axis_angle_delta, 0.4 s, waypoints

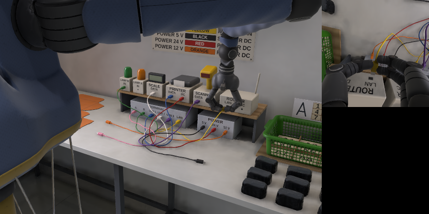R 754 -453 156, 12 4 -99, -6 100 3, 7, tips 0 -16 159, 15 12 159, -15 14 160. Base. Camera -550 -763 662, 85 39 -35, 42 -91 0

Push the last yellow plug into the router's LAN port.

position: 0.4 -0.1 0.0; rotation: -0.02 -1.00 0.05 0.2; gripper: 0.0; thumb: 0.0 1.4 -0.8; index: 0.0 -0.9 -0.4; middle: 0.0 -1.2 -0.6
base: 0.0 0.0 0.0
